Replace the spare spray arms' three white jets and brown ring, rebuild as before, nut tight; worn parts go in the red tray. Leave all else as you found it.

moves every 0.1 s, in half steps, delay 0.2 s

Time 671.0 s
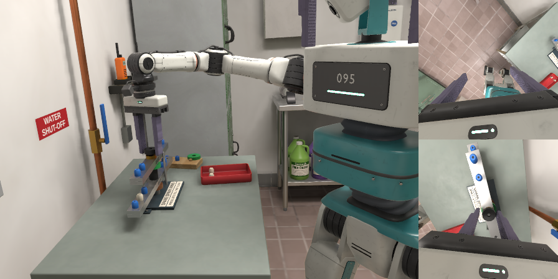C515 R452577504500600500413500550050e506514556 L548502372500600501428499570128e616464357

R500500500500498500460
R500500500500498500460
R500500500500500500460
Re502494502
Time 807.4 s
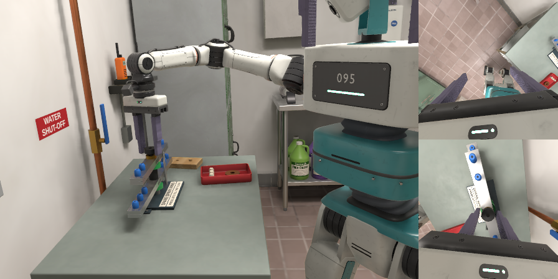C515 R451577504500600500410500544049e507508555 L548502372500600501428499570128e616464357

R500500500500392500500
R500498498500390500500
R500500500500390500500e500500500
R500500500500392500500
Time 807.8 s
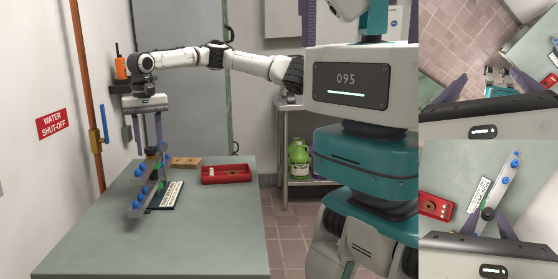C515 R451577504500600500406500467049e507509555 L548502372500600501428499570128e616465357

R500500500500392500500
R500502502502390500500
R500500500502390500500e500498498
R500500500500390500500
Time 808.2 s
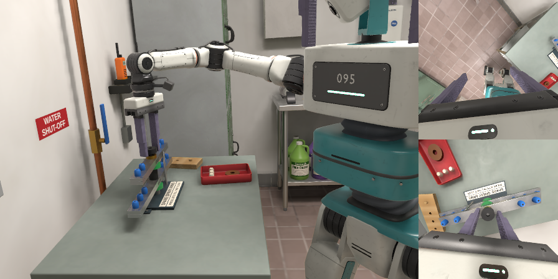C515 R451577504500600499461500408049e507510555 L548502372500600501428499570128e616464357

R500498500500390500500
R500500500500392500500
R500500498500392500500e500496498
R500502500500390500500
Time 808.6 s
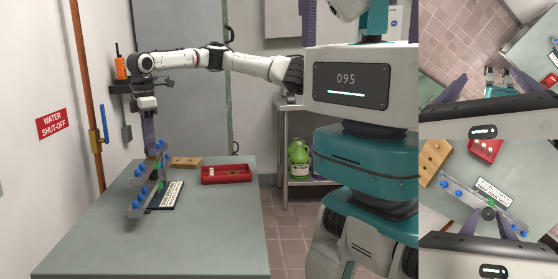C515 R451577504500600500543500410049e507511555 L548502372500600501428499570128e616465357

R500500500500390500500
R500500502500390500500
R500500500500390500500e500500500
R500500500500392500500
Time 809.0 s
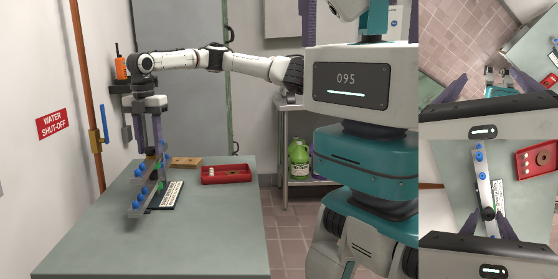C515 R451577504500600500596500471049e506511555 L548502372500600501428499570128e616464357

R500500500500392500500
R500500500500390500500
R500500500500390500500e500500500
R500500500500390500500
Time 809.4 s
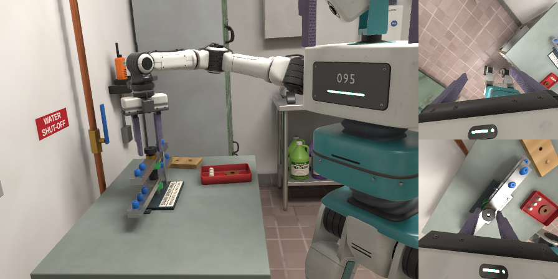C515 R451577504500600500586500551049e506512555 L548502372500600501428499570128e616464357

R500500500500390500500
R500500500500392500500e502498502
R500500500500392500500
R500498498498390500500
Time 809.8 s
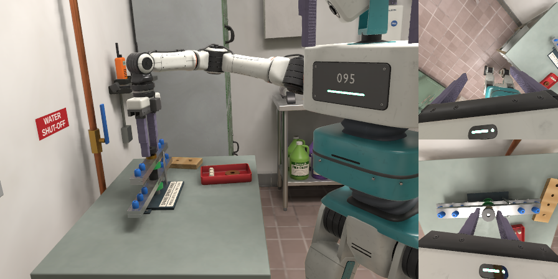C515 R451577504500600500519499598049e506513555 L548502372500600501428499570128e616464357

R500500500500398500500
R500502502500438500500
R500500500500478500500
hold
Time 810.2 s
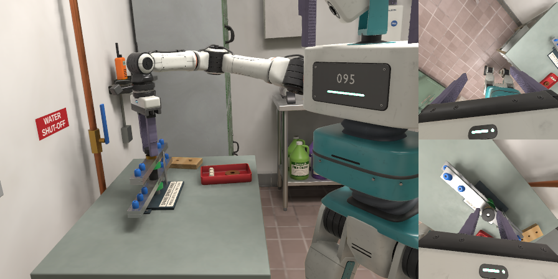C515 R451577504500600500446500584049e506513555 L548502372500600501428499570128e616465357

R500500500500500500460
R500500500500502500460
R500500500500502500460
hold
R500500500500500500460
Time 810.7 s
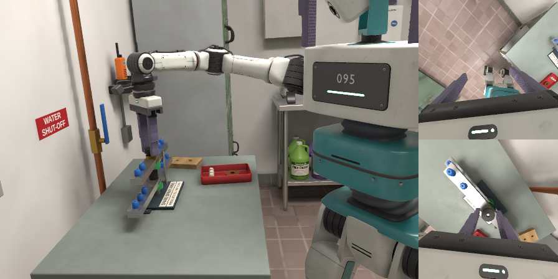C515 R451577504500600500443500582049e506514555 L548502372500600501428499570128e616465357

R500500500500500500490
R500500500500508500490
R500500500500546500490e502490500
R500500500500586500500
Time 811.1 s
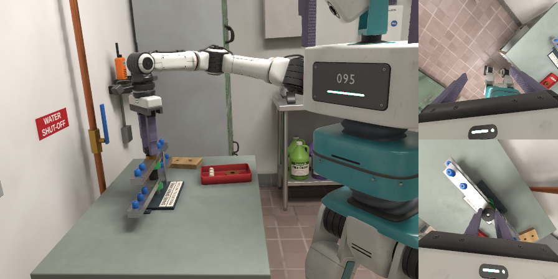C515 R451577504500600500443500582035e506514555 L548502372500600501428499570128e616465357

R500500500500606500500
R500500500500610500500
R500500500500610500500e502496502
R500500500500608500500
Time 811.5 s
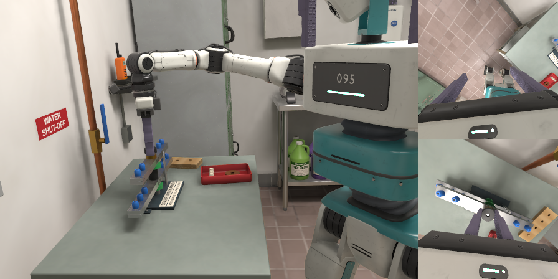C515 R451577504500600500495500600035e506513555 L548502372500600501428499570128e616465357

R500500498500608500500
R500500498500610500500e500496498
R500500498500610500500
R500500498500610500500
